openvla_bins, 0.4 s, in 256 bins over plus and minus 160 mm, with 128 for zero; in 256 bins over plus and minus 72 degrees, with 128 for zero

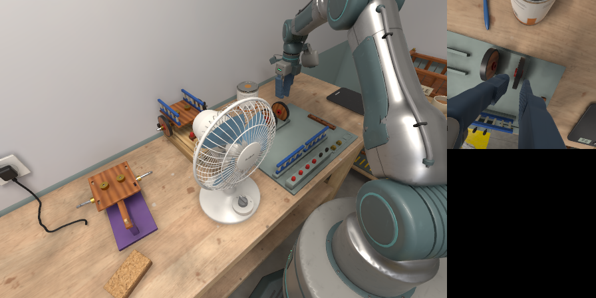R 265 -241 954, 4 72 69, 77 -47 44, 24. Base. Camera 658, -4 -71 -70

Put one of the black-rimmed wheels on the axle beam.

129 137 137 128 127 128 69 128 128 128
